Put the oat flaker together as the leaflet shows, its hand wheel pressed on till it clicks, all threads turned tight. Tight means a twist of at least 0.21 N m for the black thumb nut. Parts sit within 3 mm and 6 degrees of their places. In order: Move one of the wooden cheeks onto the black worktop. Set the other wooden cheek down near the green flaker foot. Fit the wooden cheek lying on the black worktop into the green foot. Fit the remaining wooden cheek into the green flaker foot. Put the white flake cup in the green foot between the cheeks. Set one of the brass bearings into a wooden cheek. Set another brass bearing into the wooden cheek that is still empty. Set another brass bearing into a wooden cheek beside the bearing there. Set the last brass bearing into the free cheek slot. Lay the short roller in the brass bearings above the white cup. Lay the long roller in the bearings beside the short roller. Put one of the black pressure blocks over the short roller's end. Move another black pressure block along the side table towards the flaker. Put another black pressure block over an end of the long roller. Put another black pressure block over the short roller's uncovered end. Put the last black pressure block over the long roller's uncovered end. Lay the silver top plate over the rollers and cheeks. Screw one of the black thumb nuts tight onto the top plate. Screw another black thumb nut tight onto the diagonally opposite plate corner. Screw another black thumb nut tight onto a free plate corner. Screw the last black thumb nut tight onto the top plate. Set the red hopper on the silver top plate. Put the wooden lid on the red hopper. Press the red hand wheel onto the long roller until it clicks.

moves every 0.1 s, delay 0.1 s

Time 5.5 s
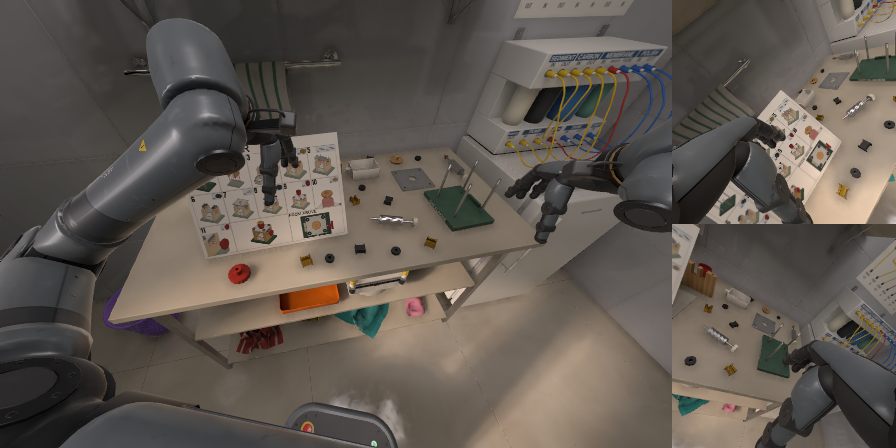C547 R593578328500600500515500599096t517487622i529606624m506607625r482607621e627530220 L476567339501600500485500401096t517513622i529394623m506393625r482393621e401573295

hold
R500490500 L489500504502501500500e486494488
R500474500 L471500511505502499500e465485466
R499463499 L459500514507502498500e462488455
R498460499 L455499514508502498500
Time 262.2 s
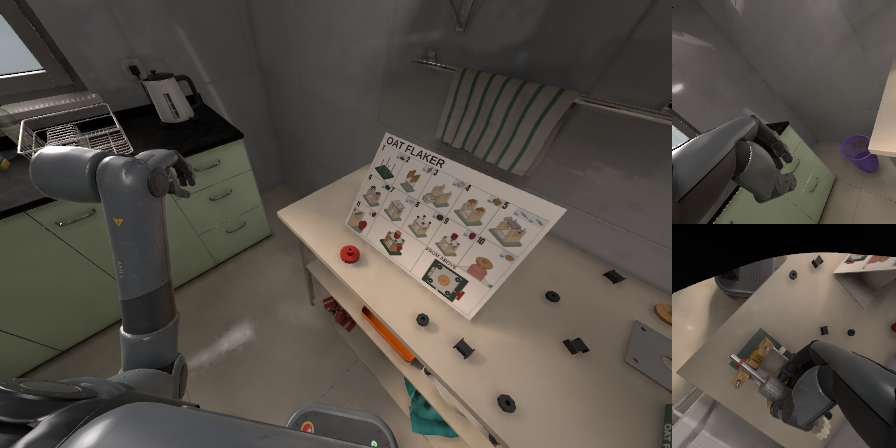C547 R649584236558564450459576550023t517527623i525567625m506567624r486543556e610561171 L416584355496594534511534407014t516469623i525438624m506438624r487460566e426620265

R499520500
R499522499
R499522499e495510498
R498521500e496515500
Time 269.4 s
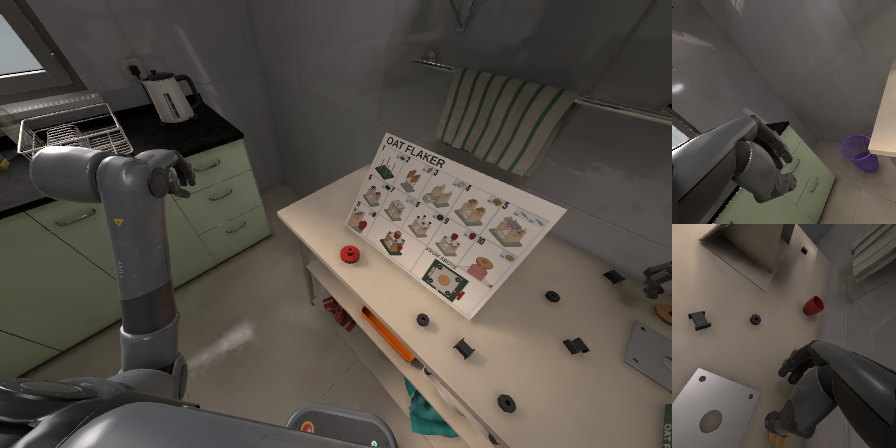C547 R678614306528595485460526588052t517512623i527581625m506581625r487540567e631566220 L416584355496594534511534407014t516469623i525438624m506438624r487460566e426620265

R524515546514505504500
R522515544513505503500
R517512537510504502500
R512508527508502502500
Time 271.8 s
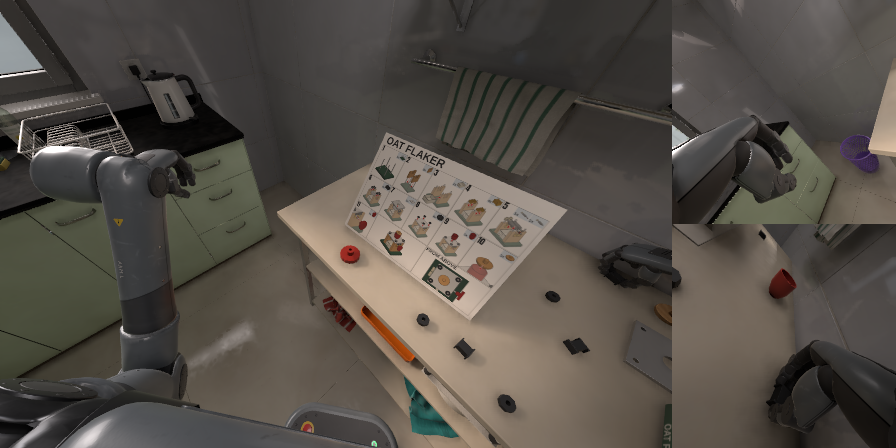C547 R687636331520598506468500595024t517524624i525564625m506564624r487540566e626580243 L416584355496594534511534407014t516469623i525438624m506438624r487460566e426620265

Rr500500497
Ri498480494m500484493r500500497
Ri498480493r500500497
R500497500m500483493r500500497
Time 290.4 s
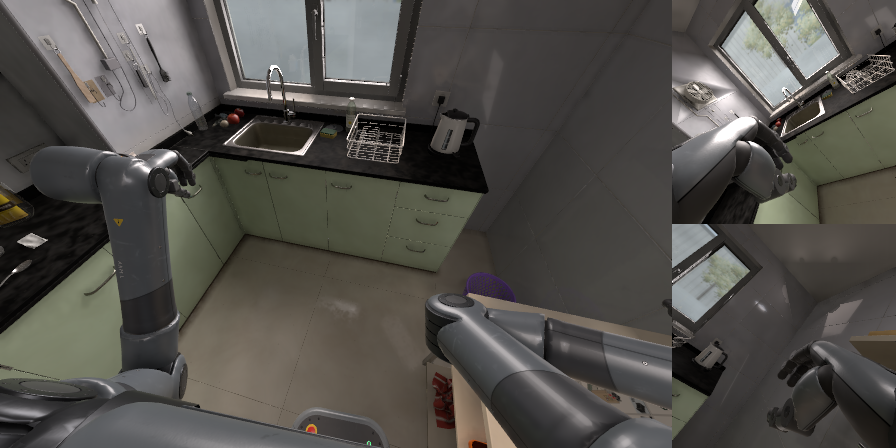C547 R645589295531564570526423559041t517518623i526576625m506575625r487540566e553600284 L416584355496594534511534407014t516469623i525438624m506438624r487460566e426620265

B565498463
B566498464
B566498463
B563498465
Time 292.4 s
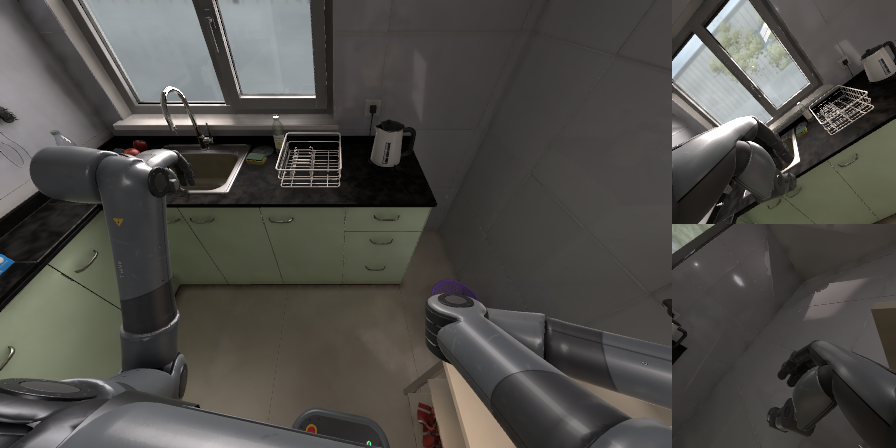C547 R645589295531564570526423559041t517518623i526576625m506575625r487540566e552600284 L416584355496594534511534407014t516469623i525438624m506438624r487460566e426620265

Rt500484502i502517502m500479483
Rt500475500i502524500m500470463
Rt500476497i502521497m500479462
Rm500490473
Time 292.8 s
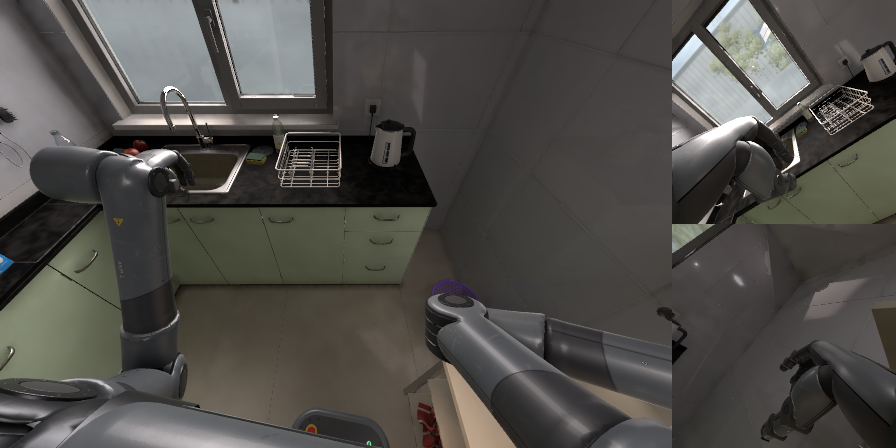C547 R645589295531564570526423559063t516494624i529601625m506546590r487540566e552600283 L416584355496594534511534407014t516469623i525438624m506438624r487460566e426620265

Rm500499487
Rm500499492
hold
hold
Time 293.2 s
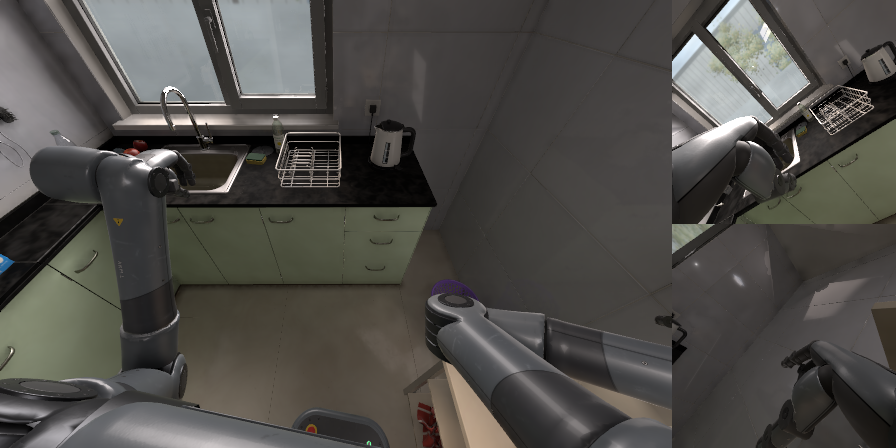C547 R645589295531564570526423559068t516488622i529601625m506544575r487540566e552600283 L416584355496594534511534407014t516469623i525438624m506438624r487460566e426620265

R506506498498503500500t500504502i500501500e501495505
R513513496495507501500t500513502i499496500e502489510
R520520495492511502500t500517502i499490500e503483513
R526525495490514503500t500511501i499489500e504480515
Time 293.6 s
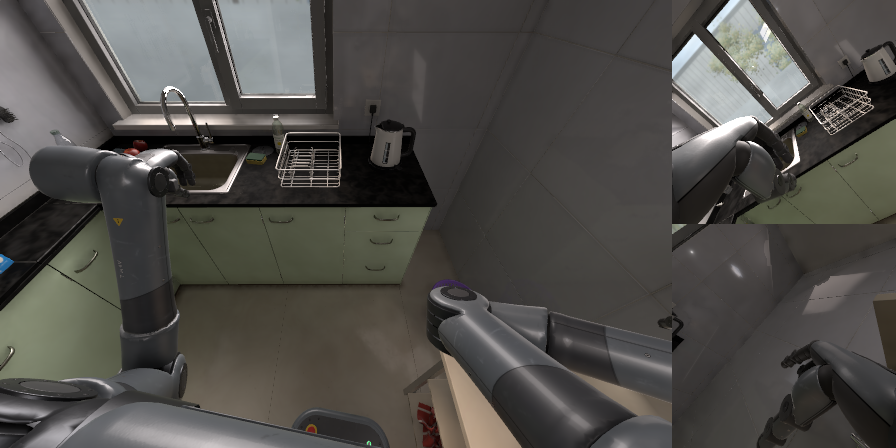C547 R650594293536569563532428561056t516497624i528595626m506543575r487540566e553596287 L416584355496594534511534407014t516469623i525438624m506438624r487460566e426619265

R528527494488515503500i499491499e504478515
R528528493488515502500i499490499e505477515
R529528493488516502500t500502498i499491500e506475515
R529528493488516503500t500506499e508475514
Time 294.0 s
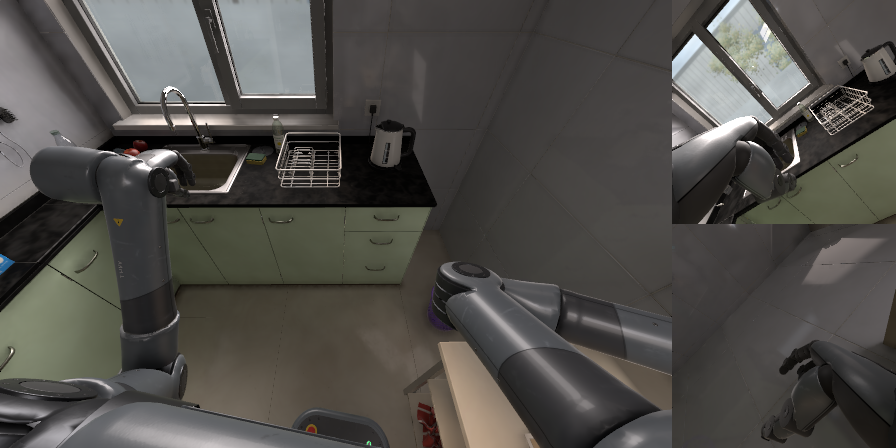C547 R663607290545579542549440563043t517503624i527582625m506543575r487540566e556587293 L416584355496594534511534407014t516469623i525438624m506438624r487460566e426620265

R529528493488516503500t500509499e510474513
R530528493488516502500t500502500i499495499e512475511
R530528494488516502500t501513499i499484497m500500498r500500498e512483507
R529527494488515502500t500502500i500501500m500501500r500500501e511492503
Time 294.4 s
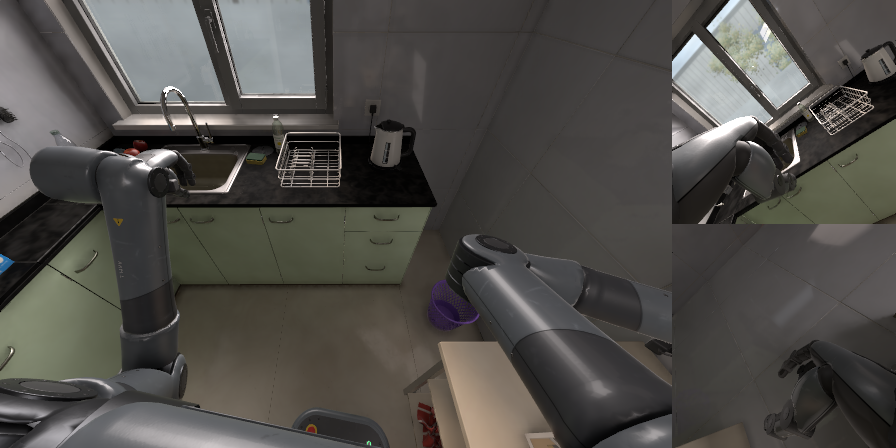C547 R676620286548586517565452559031t517511624i526574624m506543574r487540566e561577298 L416584355496594534511534407014t516469623i525438624m506438624r487460566e426620265

R523523495490513502500t500501500m500500501r500500501
R517516496493509501500
R509508498496505500500
hold
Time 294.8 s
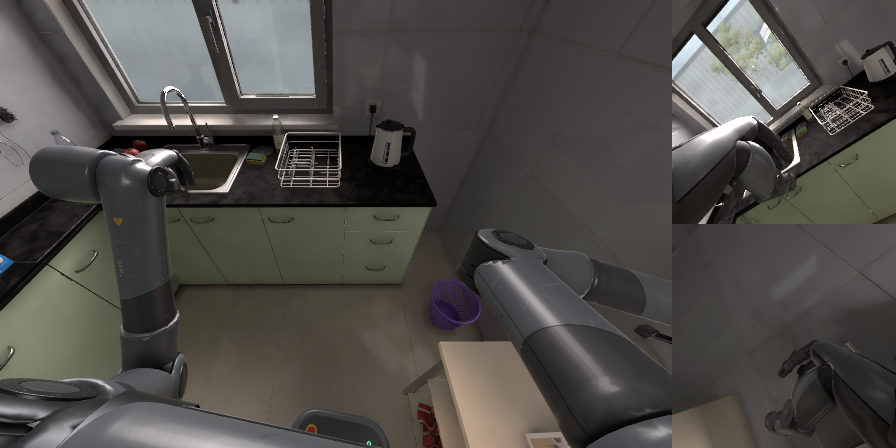C547 R683627284547588501574460555032t517513624i527580625m506543575r487540567e564576298 L416584355496594534511534407014t516469623i525438624m506438624r487460566e426619265

R500500499500501500500
hold
hold
Re495515494
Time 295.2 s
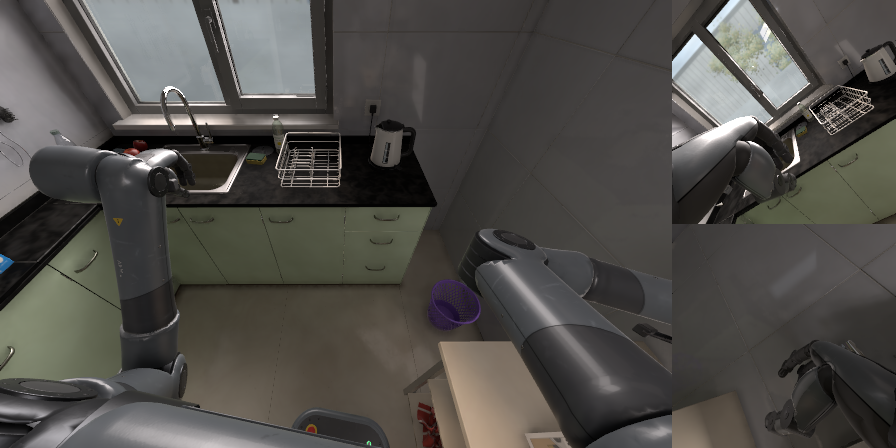C547 R683627284547588501574460554032t517513624i527580625m506543575r487540567e565576298 L416584355496594534511534407014t516469623i525438624m506438624r487460566e426619265

Re490530488
Re489536483
Re490535481
Re492534478
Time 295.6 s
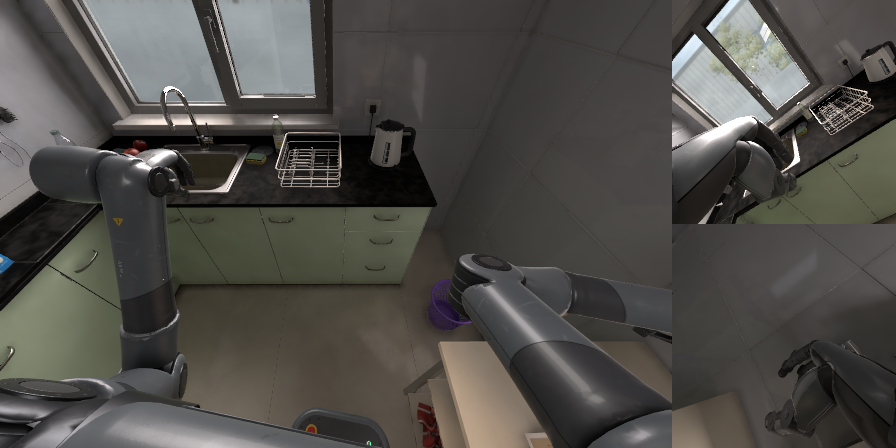C547 R683627284547588501574460554032t517513624i527580625m506543575r487540567e561590291 L416584355496594534511534407014t516469623i525438624m506438624r487460566e426620265

Re494533477
Re495532475
R500501501e497523481
Re499510491
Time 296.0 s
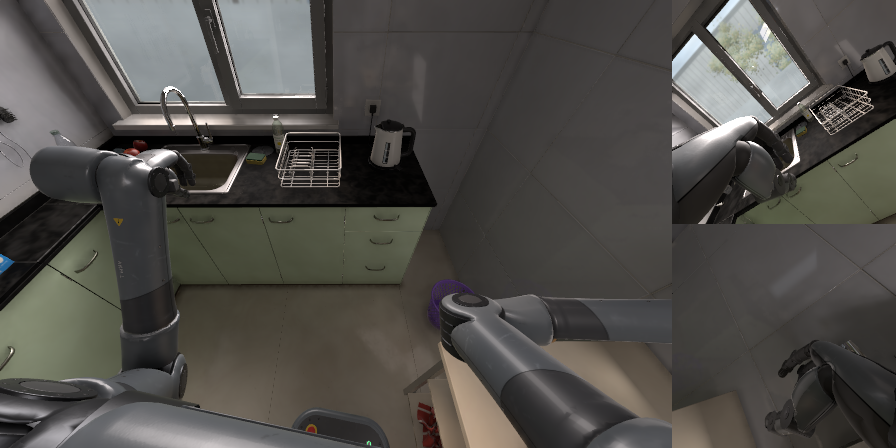C547 R683627284547588500574460554032t517513624i527580625m506543575r487540567e559602282 L416584355496594534511534407014t516469623i525438624m506438624r487460566e426620265

hold
hold
hold
R498506495498503501500e497493506
R497513490495507501500e495485513
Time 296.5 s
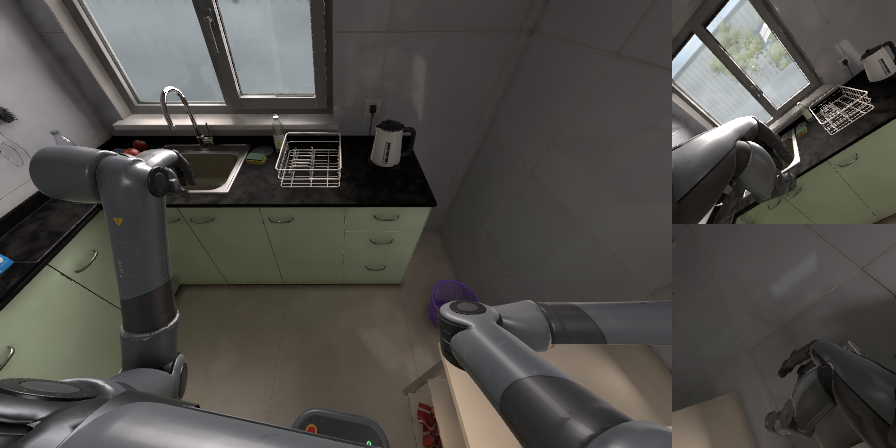C547 R683627284547588500574460554032t517513624i527580625m506543575r487540567e558602282 L416584355496594534511534407014t516469623i525438624m506438624r487460566e426619265

R496520486492511502500e494477519
R495526482489514502500e497470523
R495529480488515502500e502464525
R494529479488516503500e510458525
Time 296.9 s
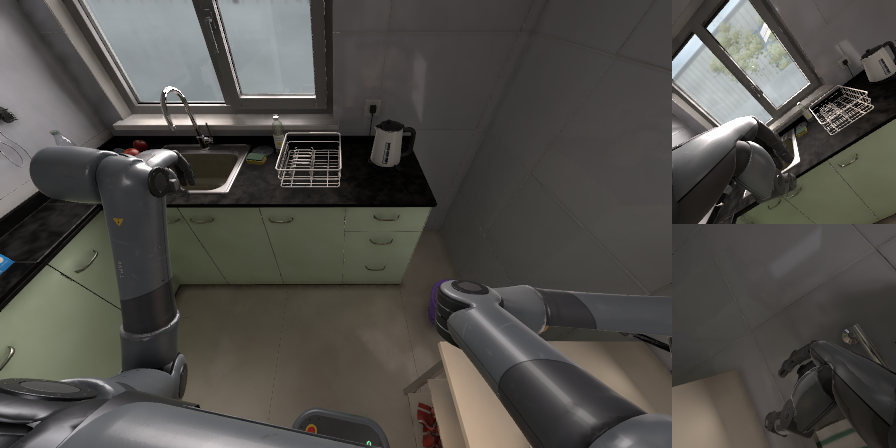C547 R681637276543588481584468544032t517513624i527580625m506543575r487540567e557590291 L416584355496594534511534407014t516469623i525438624m506438624r487460566e426620265

R494528479488516503500e518455523
R496527479489515502500e534444521
R498522483491512502500
R497518492493508502500e552436506
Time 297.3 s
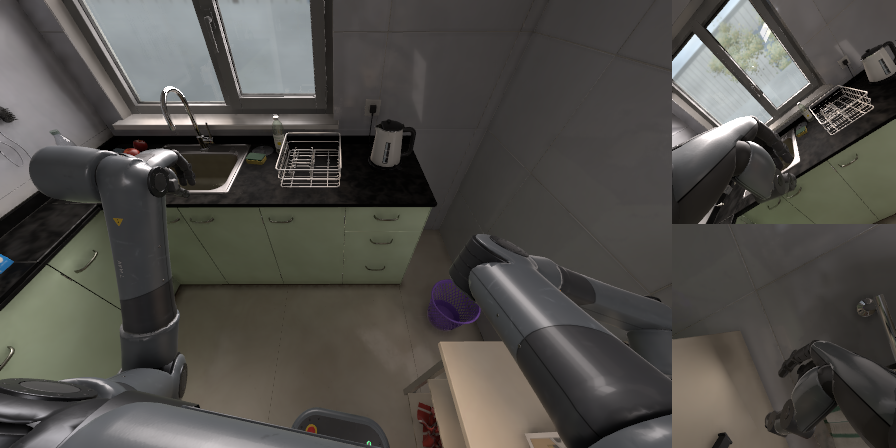C547 R679649266533585459593478529032t517513624i527580625m506543575r487540567e571568299 L416584355496594534511534407014t516469623i525438624m506438624r487460566e426619265

R496516495495507502500e540460497
R496515490494508502500e526485494
R496519486492510502500e520500493
R495525482490513502500e517513492
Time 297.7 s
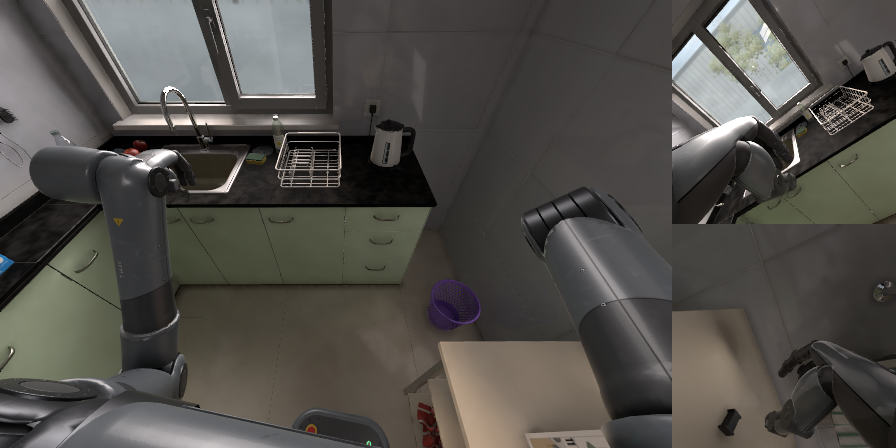C547 R677656263526581448596482520032t517513624i527580625m506543575r487540567e583559298 L416584355496594534511534407014t516469623i525438624m506438624r487460566e426620265

R496525482491512503500e511518493
R497520487493509503500e507517494
R498510493496505501500e502510497
Re501504499
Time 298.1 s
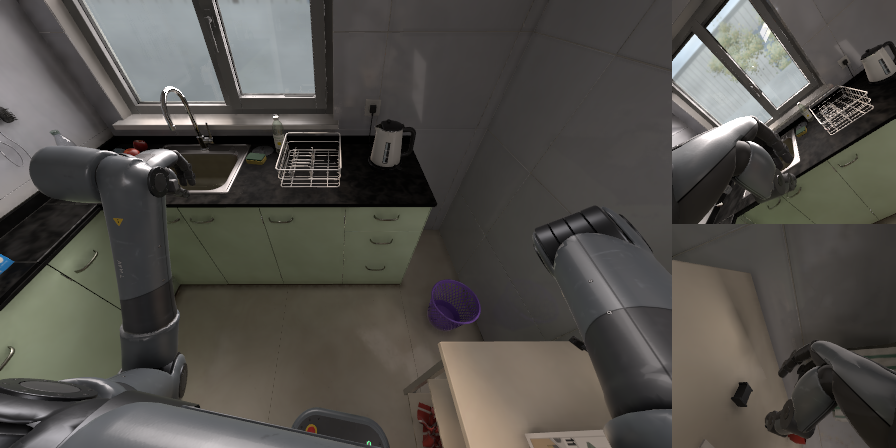C547 R675665256514574435599486506032t517513624i527580625m506543575r487540567e586565295 L416584355496594534511534407014t516469623i525438624m506438624r487460566e426620265

R499500499
hold
hold
hold
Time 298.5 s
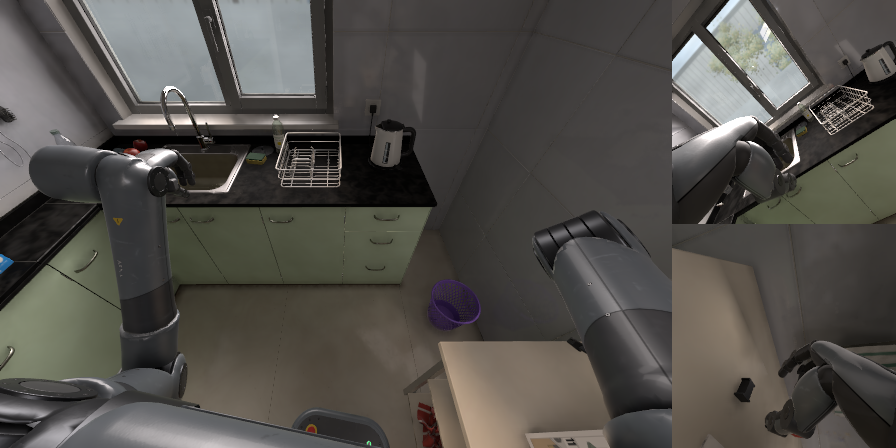C547 R675665255514574434599486505032t517513624i527580625m506543575r487540567e587565295 L416584355496594534511534407014t516469623i525438624m506438624r487460566e426619265

R504512503500502501500t500505500i500496500e505512495
R507524506500504501500t500506500i500495500e509522490
R507528502i500495500e507525489
R505526496501501500500t500504500i500495500
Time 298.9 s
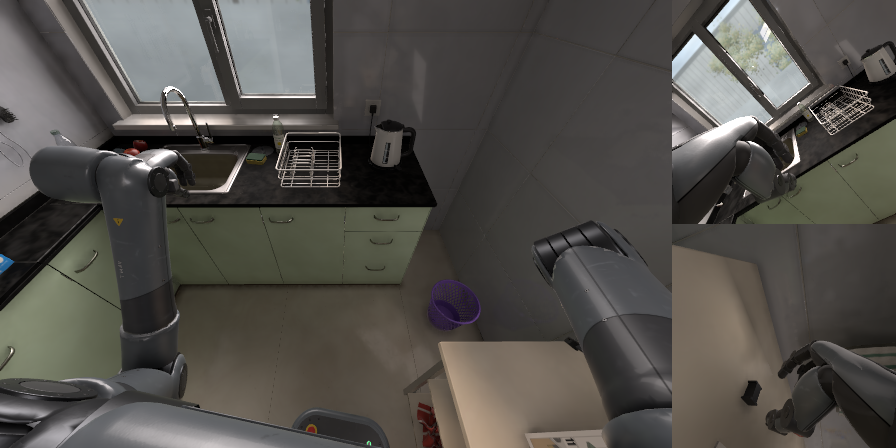C547 R677672257511574434599487502026t517517624i526576625m506543575r487540567e589573292 L416584355496594534511534407014t516469623i525438624m506438624r487460566e426620265

R503523492t500504500i500495500
R502519491i500495500e500520491
R500511494t500504500i500495500
R500504498500500500500t500504500i500495500
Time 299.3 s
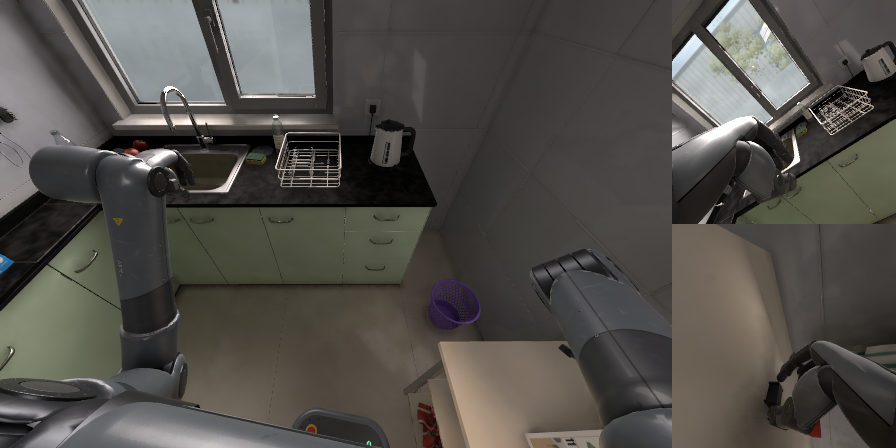C547 R678681253510574434599487501019t517521624i526570625m506543575r487540567e590580289 L416584355496594534511534407014t516469623i525438624m506438624r487460566e426619265

R500501500t501504500i500495500
Rt501505500i500495500
Rt500505500i499494500
Rt501506499i500493498m500500499
